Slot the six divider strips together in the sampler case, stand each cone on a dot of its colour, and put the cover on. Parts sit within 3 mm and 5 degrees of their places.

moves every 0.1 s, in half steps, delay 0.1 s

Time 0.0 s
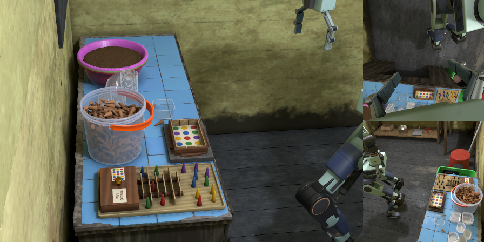C533 R620688668500600500549500413138e693589628

hold
B504499500
B513495500
B525490500
B537486500
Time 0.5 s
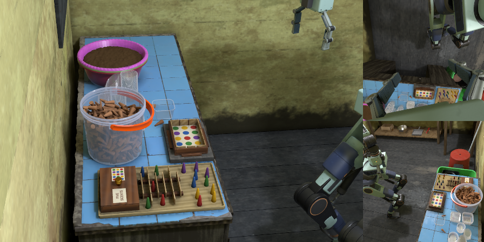C533 R616688668499600500548500413138e690589628

B547483501
B554480501
B557479500
B557479500
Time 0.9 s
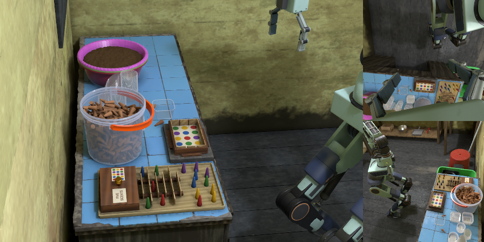C533 R594688664499600500549500413138e670589625

B555480501
B550481501
B540485500
B529489500
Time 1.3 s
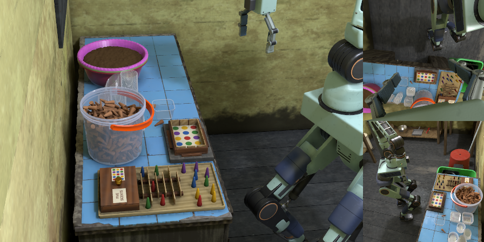C533 R569688660500600500549500413138e644589621

B518493500
hold
hold
hold
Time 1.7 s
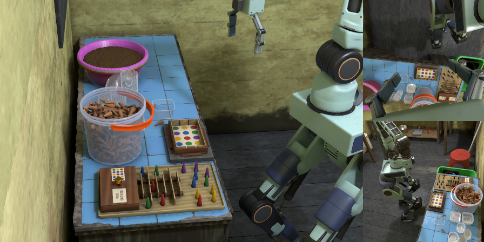C533 R562688659500600500549500413138e635589619

hold
hold
hold
R490508484500494500460
R476516468500488500460
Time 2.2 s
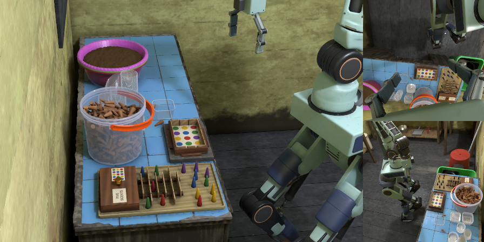C533 R563688659500600500549500413138e635589620

R462526448500480500460
R452534434500474500460
R446538424500472500460
R442540420500470500460
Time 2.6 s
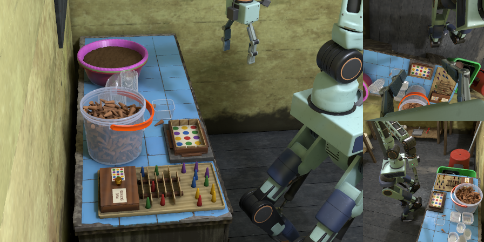C533 R555693649500600500561500421102e629588617

R442542418500468500460
R442544418498468502460
R440546418498468502460
R440546418498468502465
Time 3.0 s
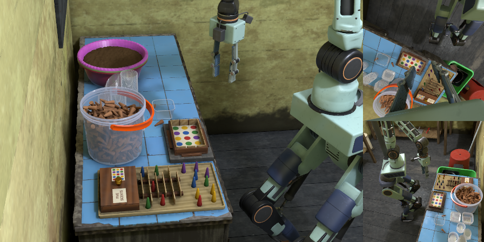C533 R542703631501600501578500437044e615589610

R442548420498468502500
R442548422498468502500
R442552420500468502500
R442554422500468502500
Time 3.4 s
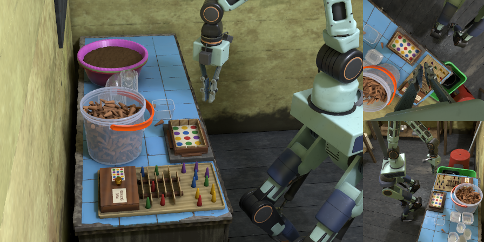C533 R529713613501600500591499457008e599593600

R444554424498468502500
R444558426498468502500
R446562428498468502500
R448566430498468502500e440550460
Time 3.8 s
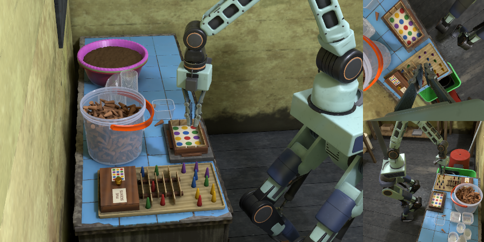C533 R517726597501600501598499481008e585601590

R452570436498470502500
R458576442498470502500
R468570460498474502500
R478562474498480502500
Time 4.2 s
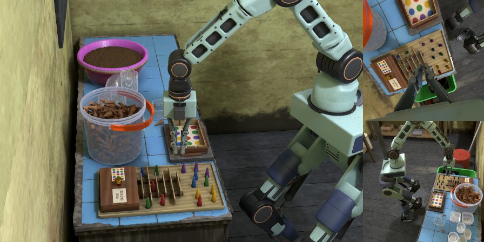C533 R507741582501600501600499504008e572613582

R488548486498488502500
R492536494
R498520498
R500510500500500502500
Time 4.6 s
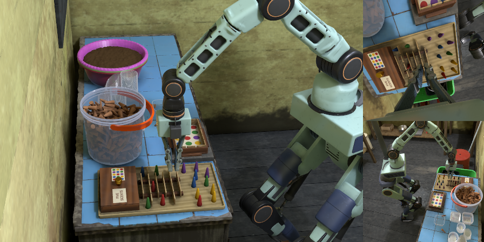C533 R504753578501600500599499514008e565620581

hold
hold
hold
hold
hold
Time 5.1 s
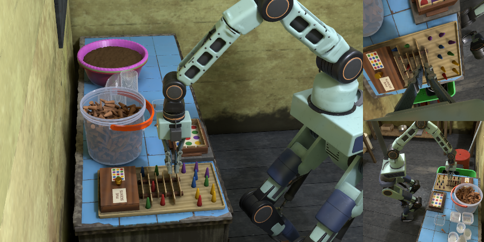C533 R504754578500600500599500514008e564621580

R496516500500502500500
R492534500
R494540500500502500500
R498532500
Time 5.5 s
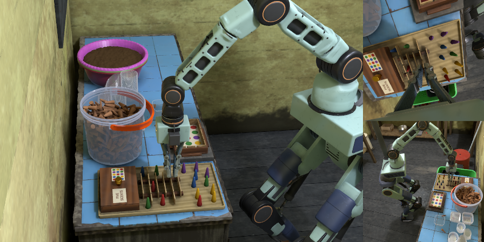C533 R503759578500600500599500513008e562623580

R500522500
R500518500
R500518500
R500520500
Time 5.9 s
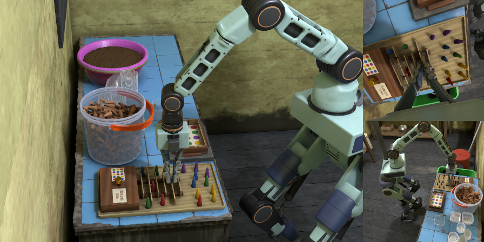C533 R503764578500600500599500513008e560627580

R500518500
R500514500
R500508500
hold
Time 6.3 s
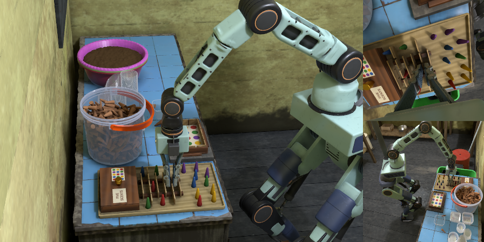C533 R503767578500600500599500513008e558629580

hold
R500500500500500500492
hold
hold
hold
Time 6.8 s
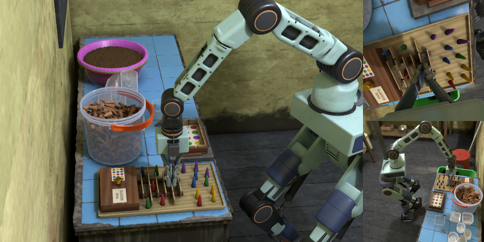C533 R503767578500600500599500513003e558629580

hold
hold
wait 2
R500488500
R500476500
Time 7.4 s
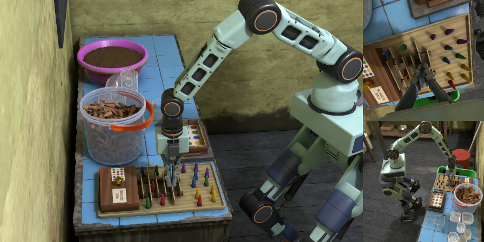C533 R503767578500600500599500513002e558629580

R500462500e518476496
R502452502e524472498
R504438518e528460512
R510434538e530454528
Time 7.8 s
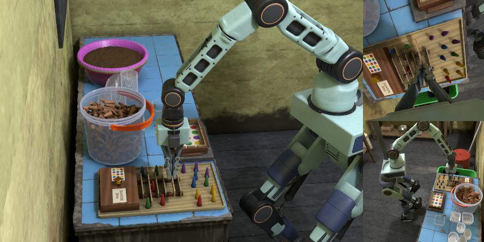C533 R503758579500600500599500513002e562624580

R518454564498500500500e520458540
R524480586e510470548
R524496594e502480554
R526500594498500498500e502484554
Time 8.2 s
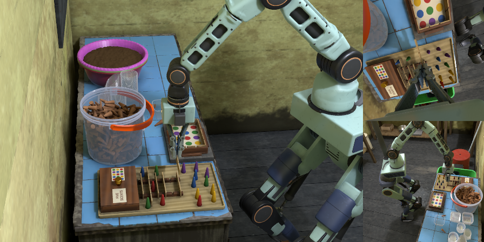C533 R507750594499600499599501513002e566615588

R526500594
R526500596
R526500594500500500500
R526500592
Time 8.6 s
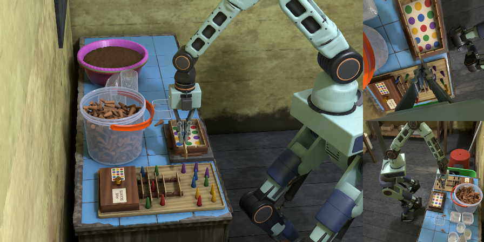C533 R513750615500600498599500513002e567612600

R524500588498498500500
R522500582
R518500572
R516500558
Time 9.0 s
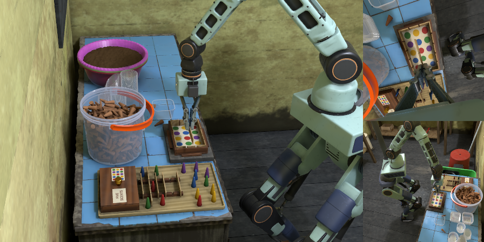C533 R518750634500600496599501514002e567611612

R512502542
R508506528
R504510514
R500510504
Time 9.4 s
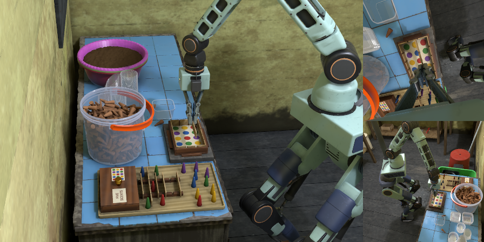C533 R521751642500600497599501514002e568611618

R500508500
R500508500
hold
R500502500
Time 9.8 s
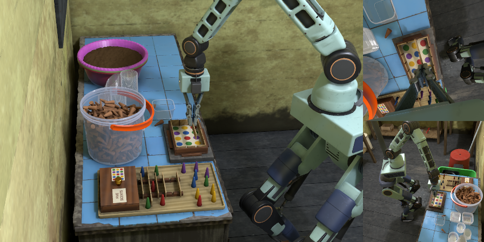C533 R521753642500600497599500514002e566612619

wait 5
R500502500
R500508500
R500510498
R502510498
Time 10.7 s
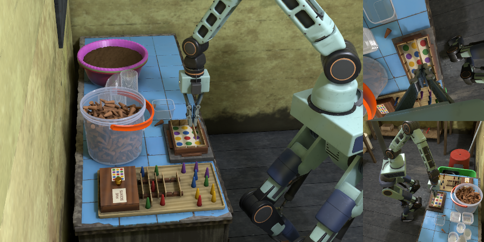C533 R521753642500600497599501514002e566613619

R502512500e494506500
R500512502e492506500
R500510500e494506502
R500510500e494506502
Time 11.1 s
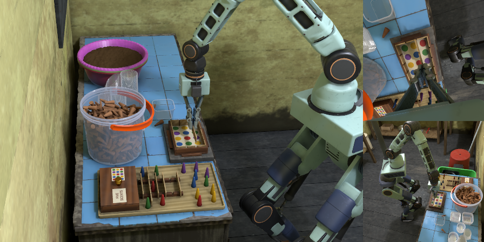C533 R521756642500600497599500514002e564614619

R500510500e494506502
R500510500498500502500e494506502
R500510500e496506504
R500508502500500500500e496506506
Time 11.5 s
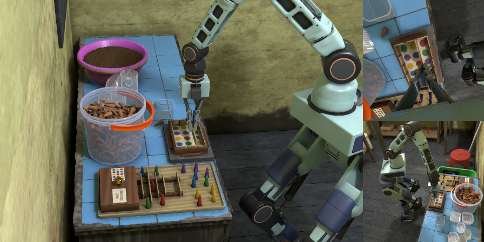C533 R521758642500600496599501514002e563615619

R500508504
R498508502502500500500
R498508500
R500510498504500500500
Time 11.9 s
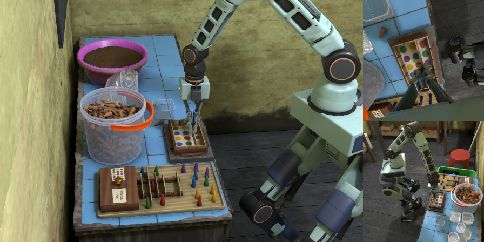C533 R521760643500600497599501514002e562616620

R500510498504500502500
R502510496504500502500
R502510498
R500512500
